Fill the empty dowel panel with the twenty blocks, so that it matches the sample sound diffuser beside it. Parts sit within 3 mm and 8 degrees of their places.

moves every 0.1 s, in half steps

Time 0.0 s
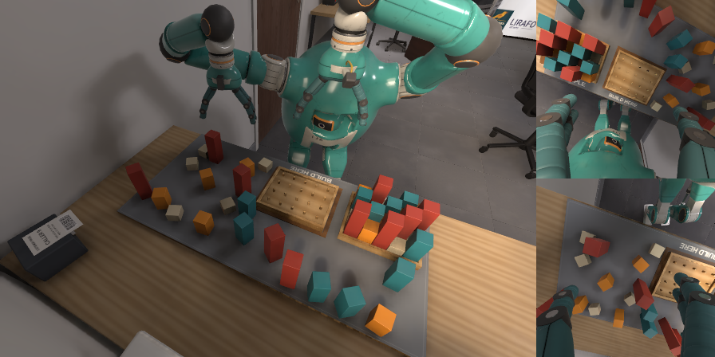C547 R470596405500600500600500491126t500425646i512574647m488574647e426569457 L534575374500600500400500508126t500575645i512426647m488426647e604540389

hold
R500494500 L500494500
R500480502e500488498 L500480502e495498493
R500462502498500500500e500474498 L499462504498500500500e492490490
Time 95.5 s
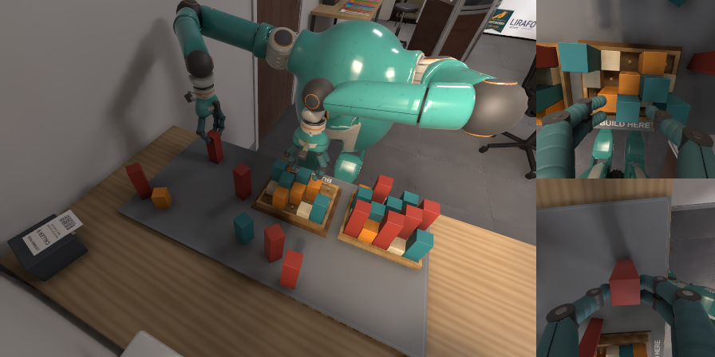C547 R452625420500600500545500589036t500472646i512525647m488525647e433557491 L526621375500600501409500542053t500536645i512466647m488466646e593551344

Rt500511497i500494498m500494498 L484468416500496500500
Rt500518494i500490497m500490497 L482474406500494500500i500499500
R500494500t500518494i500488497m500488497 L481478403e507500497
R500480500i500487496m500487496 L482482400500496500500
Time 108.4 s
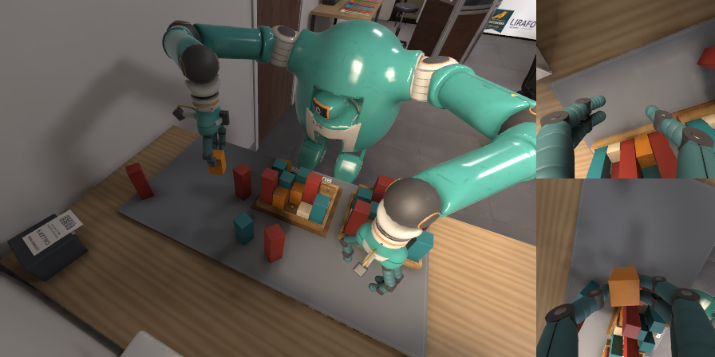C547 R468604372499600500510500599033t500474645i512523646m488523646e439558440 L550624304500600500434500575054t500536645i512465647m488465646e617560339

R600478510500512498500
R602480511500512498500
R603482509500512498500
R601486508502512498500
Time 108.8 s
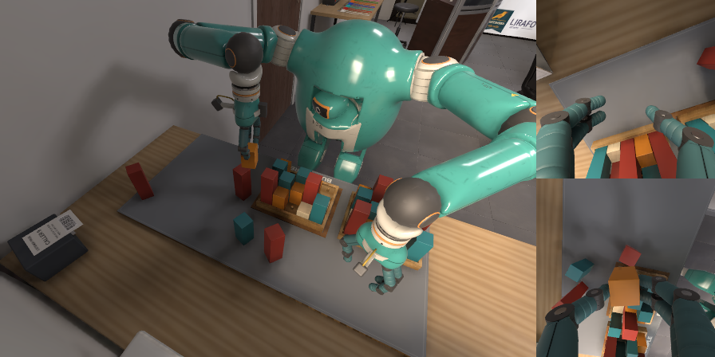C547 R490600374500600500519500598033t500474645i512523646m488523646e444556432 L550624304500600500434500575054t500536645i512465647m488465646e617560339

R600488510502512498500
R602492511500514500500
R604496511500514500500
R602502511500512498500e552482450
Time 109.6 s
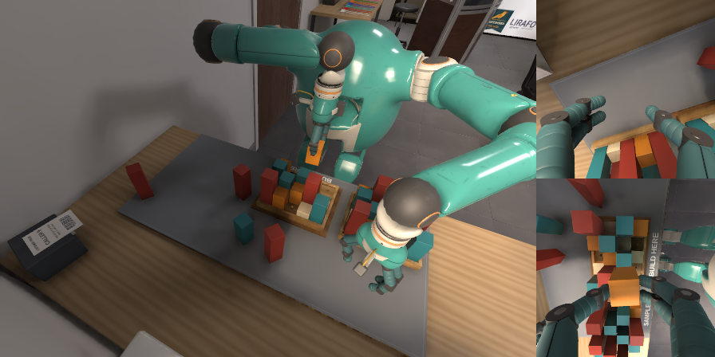C547 R535601379499600500537500593033t500474645i512523646m488523646e467550410 L550624304500600500434500575054t500536645i512465647m488465646e617560339

R582548508500510498500
R564558506500508498500
R538556504
R516548502
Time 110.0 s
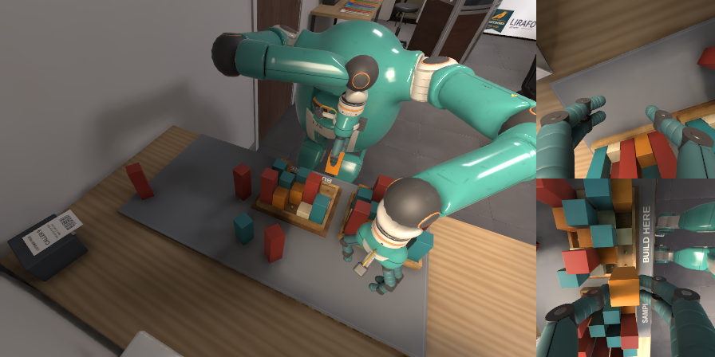C547 R549613380500600501543499590033t500474645i512523646m488523646e477555403 L550624304500600500434500575054t500536645i512465647m488465646e617560339

R504534501
R500520500
R500512500
R500508500
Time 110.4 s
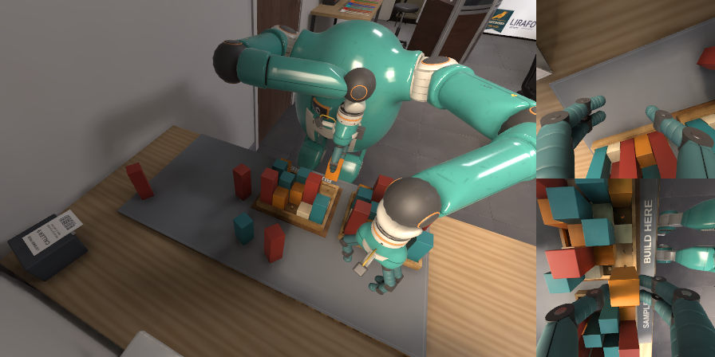C547 R549618380500600501543499590033t500474645i512523646m488523646e477558402 L550624304500600500434500575054t500536645i512465647m488465646e617560339

hold
R500500500
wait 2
R502506500500500502500
R502512502497502503500
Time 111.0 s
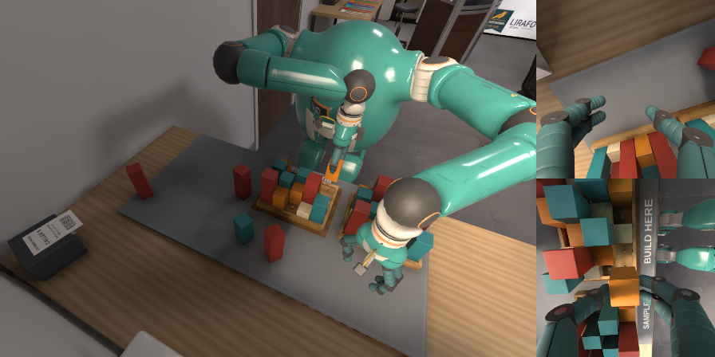C547 R549619380500600500543500591033t500474645i512523646m488523646e478559402 L550624304500600500434500575054t500536645i512465647m488465646e617560339

R502516500
R500518500500500500500
R500528500
R500538500
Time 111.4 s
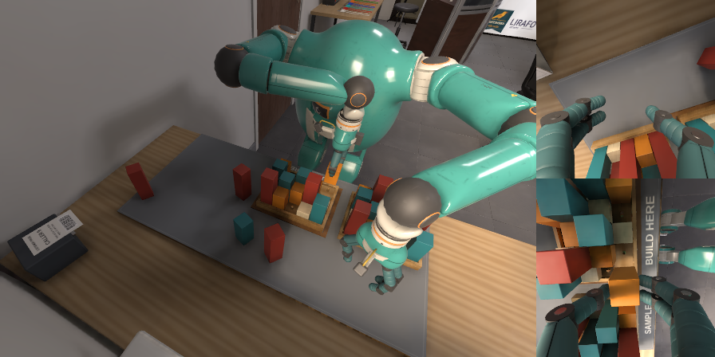C547 R550624381499600500543501590033t500474645i512523646m488523646e478561402 L550624304500600500434500575054t500536645i512465647m488465646e617560339

R500542500
R500542502
R500532502
R500522500
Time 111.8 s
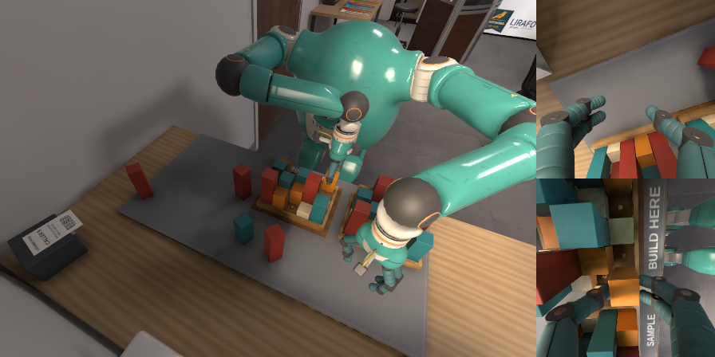C547 R550632381499600500543501590033t500474645i512523646m488523646e478566401 L550624304500600500434500575054t500536645i512465647m488465646e617560339

R500516500
R500516500
R500514500
R500512500
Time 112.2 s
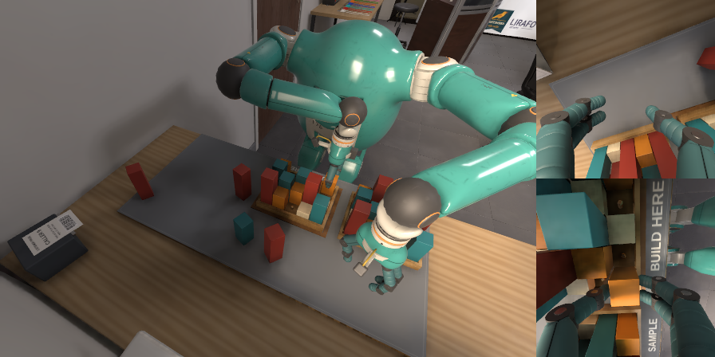C547 R550636381499600500543501590033t500474645i512523646m488523646e478568401 L550624304500600500434500575054t500536645i512465647m488465646e617560339

hold
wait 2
Rt500509498i500493498m500493498
Rt500501500i500499500m500499500 L498498502
Rt500499500i500502500m500502500 L484494507
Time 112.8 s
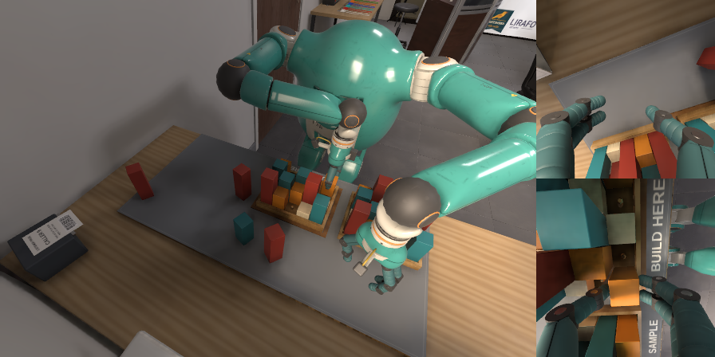C547 R550636381499600500543501590035t500472645i512524647m488524646e478568401 L550624305500600500434500575054t500536645i512465647m488465646e617560339

R500496500t500498500i500503500m500503500 L467490517498500502500
R500482500t500497500i500504500m500504500 L442484530497500503500
R500462500t500492500i500509500m500509500 L421478542497500503500
R498434500t500492500i500509500 L409474549495500505500e439482507
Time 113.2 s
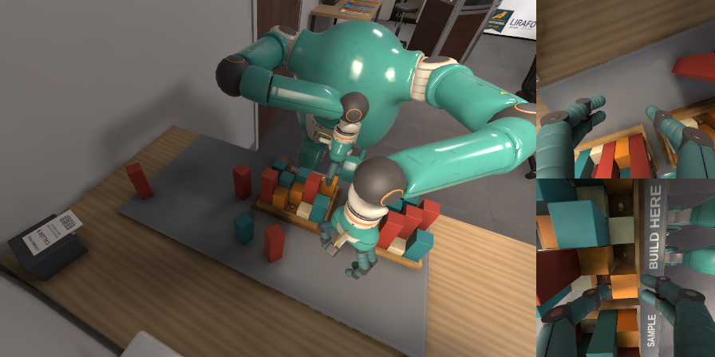C547 R550630381499600500543501590047t500467645i512531647m488531647e478566401 L536620312498600498434500575054t500536645i512465647m488465646e609559339

R496412499t500495500m500506500 L407476551495500505500
R485412501500496500500m500503500 L409478551495500505500
R467426499500494500500m500502500 L407482551495500505500
R437442498500488500500e451468534 L404484552496500507500
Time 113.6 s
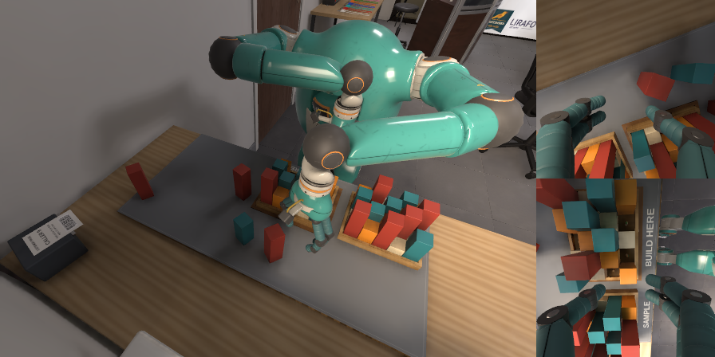C547 R545613380499600499540501592054t500464645i512535647m488535646e475556404 L515616323494600494434500575054t500536645i512465647m488465646e594556342

R412454499500484500500e434474547 L404488552496500507500
R398466498500480500500e427490553 L405492550495500505500
R394478497500480500500 L407502551495500505500
R394484497500480500500 L409512547495500505500
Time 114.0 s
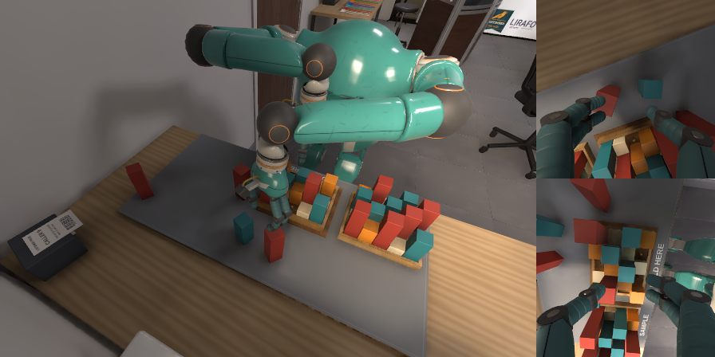C547 R522606380500600499526501597054t500464645i512535647m488535646e459554416 L495615334490599491434500575054t500536645i512465647m488465646e577556349

R394490499500480502500 L421526544495500505500
R394492499500480502500 L446538529
R394494497500478500500 L472542514499500504500
R395498495502478500500 L488534506
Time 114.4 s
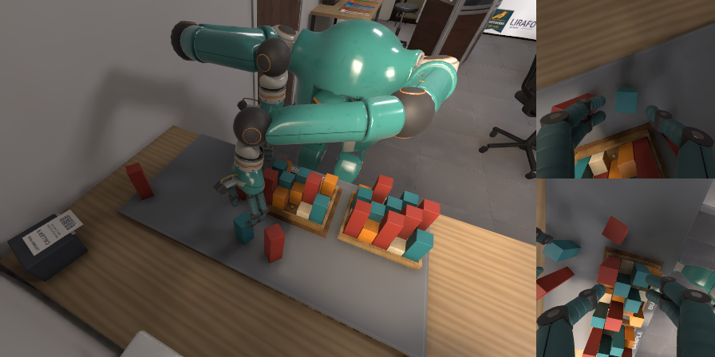C547 R499604379500600499510501599054t500464645i512535647m488535646e446556429 L484623340487599489434500575054t500536645i512465647m488465646e566561355

R394500497500480502500 L498522500
R394500499500480502500 L500514500
R392502498500478502500 L500510500
R392504496500478500500e476504550
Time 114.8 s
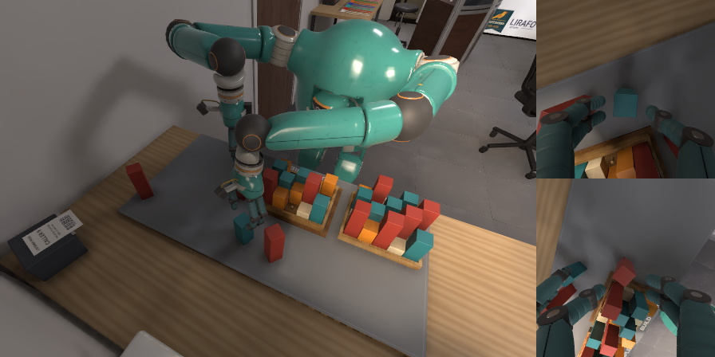C547 R475604379500600500495500600054t500464645i512535647m488535646e438558442 L484626340487599489434500575054t500536645i512465647m488465646e566563354

R392506496500480500500e482502543
R394506497500480502500e486504536
R394506497500478502500e490504528
R392510496500478502500
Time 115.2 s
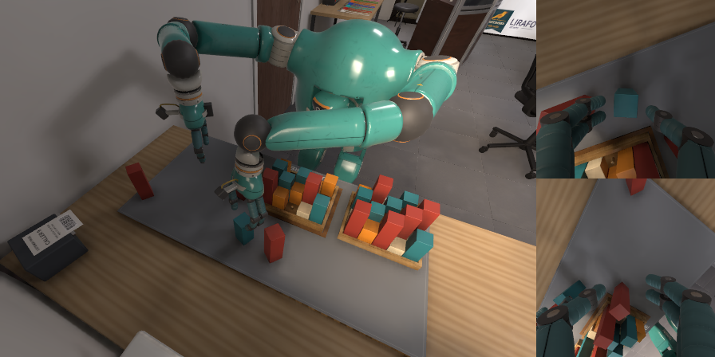C547 R452606378500600500479500598054t500464645i512535647m488535646e435559450 L484625340487599489434500575054t500536645i512465647m488465646e566563354

R392510498500478502500
R392512498500478502500
R392512496500480500500
R394514497500480502500
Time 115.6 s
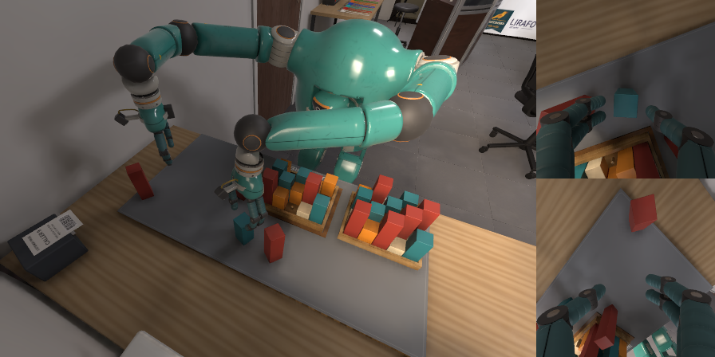C547 R428608378501600500465500594054t500464645i512535647m488535646e434561452 L484626340487599489434500575054t500536645i512465647m488465646e566563354

R394514497500478502500
R396516497500480502500
R402520497500482502500
R425522497500484502500
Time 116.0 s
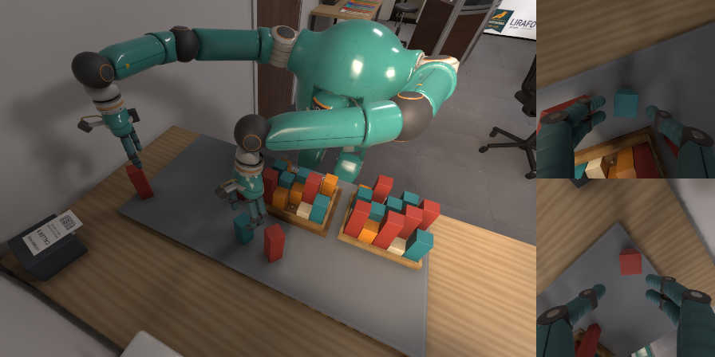C547 R407612378501600500452500588054t500464645i512535647m488535646e436564447 L484626340487599489434500575054t500536645i512465647m488465646e566563354

R451522497500488502500
R476520499
R492518498
R500514498
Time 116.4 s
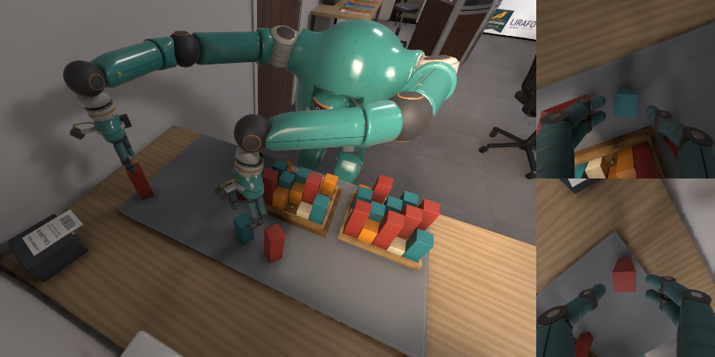C547 R402617377500600500449500586054t500464645i512535647m488535646e437566443 L484626340487599489434500575054t500536645i512465647m488465646e566563354

R502508498
R500504500
hold
hold
hold
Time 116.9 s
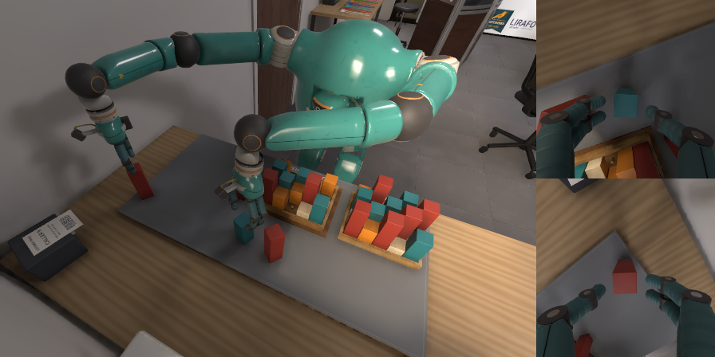C547 R402618377500600500449500586054t500464645i512535647m488535646e437566443 L484626340487599489434500575054t500536645i512465647m488465646e566563354

L502520500t500495500i500505500m500505500
L502540500
R500500500 L500540500t500495500i500505500m500505500
L500526500t500495500i500505500m500505500
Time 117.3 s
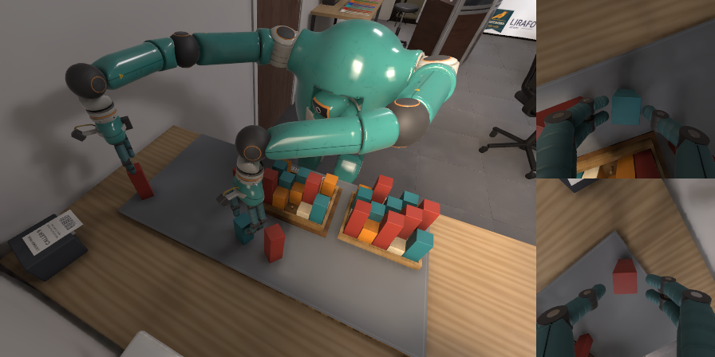C547 R402618377500600500449500586054t500464645i512535647m488535646e437566443 L484632340487599489434500575045t500531646i512470647m488470646e566566354

L500512500t500495500i500505500m500505500
Lt500495500i500505500m500505500
Lt500495500i500505500m500505500
Lt500499500i500505500m500505500
Lt500496499i500503499m500502499
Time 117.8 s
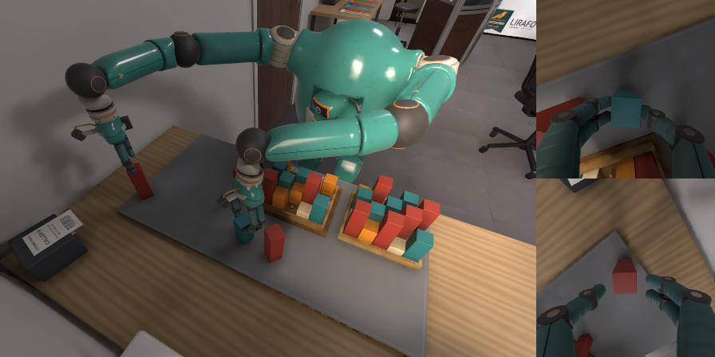C547 R402617377500600500449500586054t500464645i512535647m488535646e437566443 L484633340487599489434500575035t500527646i512475647m488475647e566567354

Lt500489497i500507498m500506498
L500498500t500482494i500511496m500511497
L500494500t500482494i500513496m500513497
L500480500t500482494i500514496m500514496
L500462500
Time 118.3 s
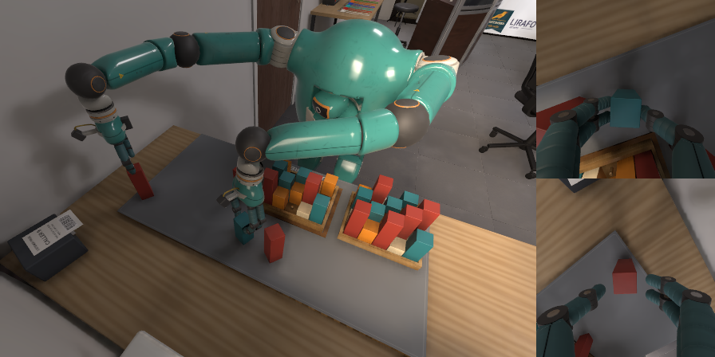C547 R402618377500600500449500586054t500464645i512535647m488535646e437566443 L484632340487599489434500575033t500525645i512475647m488475646e566566354

L503434503
L508412508500498498500
L519402517500496498500
L531406525498494500500
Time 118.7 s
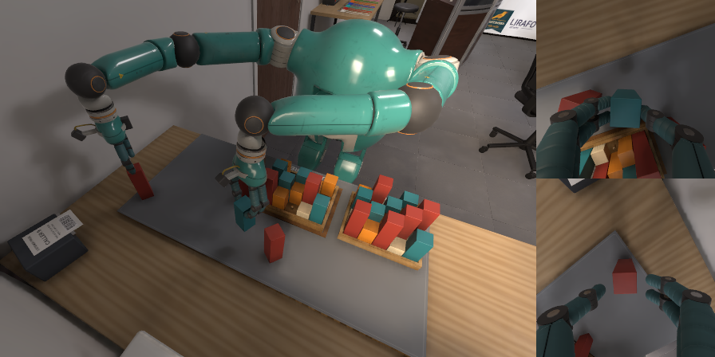C547 R402617377500600500449500586054t500464645i512535647m488535646e437566443 L486614342488599489433500574033t500525645i512475647m488475646e569556354

L547416537500490500500
Re500500502 L557428546500488500500e552442487
L568442554500486498500e556448488
L573456559500484498500e560456489
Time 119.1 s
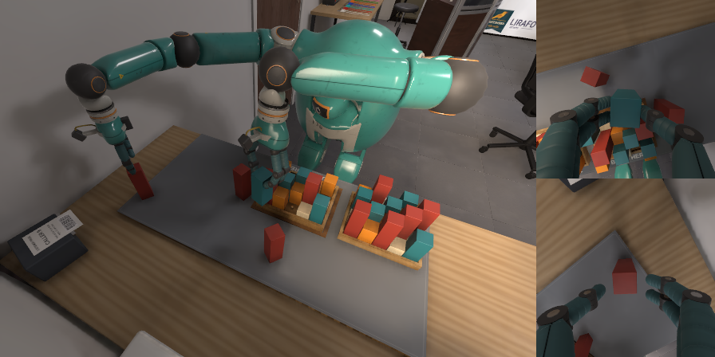C547 R402618377500600500449500586054t500464645i512535647m488535646e436566443 L498598351489598487427501568033t500525645i512475647m488475646e580544351

L576466562500484500500e559460491
L580480563502484498500
L582486565502482498500
L582496565500482498500
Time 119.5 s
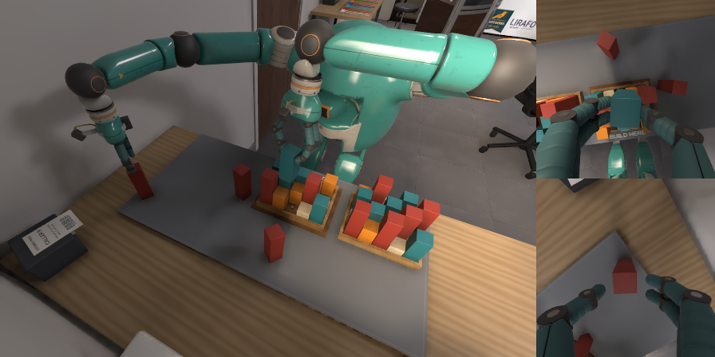C547 R402617377500600500449500586054t500464645i512535647m488535646e437566443 L516593365490598486419500559033t500525645i512475647m488475646e593537349

L579504567500484498500
L579510567502484498500e541480501
L576520562502484498500e536482502
L569528557500484500500
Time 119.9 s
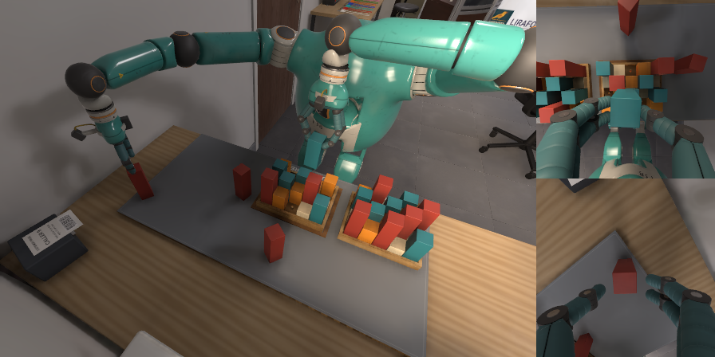C547 R402617377500600500449500586054t500464645i512535647m488535646e437566443 L533595379492598485412501548033t500525645i512475647m488475646e602533349

L550534542500488498500
L529534525
L512528511502498498500
L502520502
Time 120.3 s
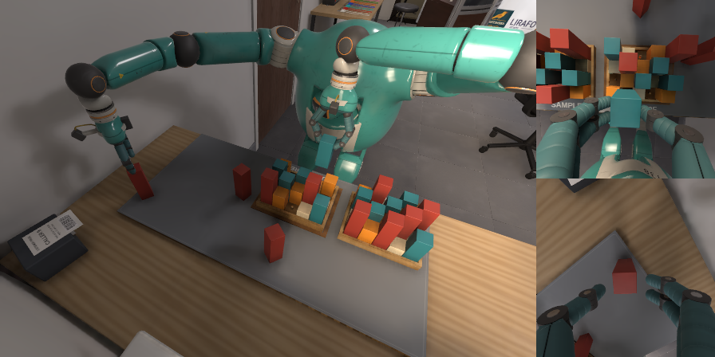C547 R402618377500600500449500586054t500464645i512535647m488535646e437566443 L541602385494599484410501543033t500525645i512475647m488475646e603534349

L500512500
L500508500
hold
hold
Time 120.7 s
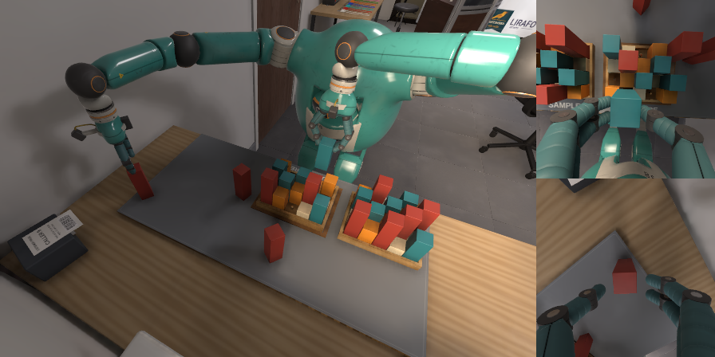C547 R402617377500600500449500586054t500464645i512535647m488535646e437566444 L541604385494599485410501543033t500525645i512475647m488475646e603535348

hold
L500510500
L500520502
L500520502
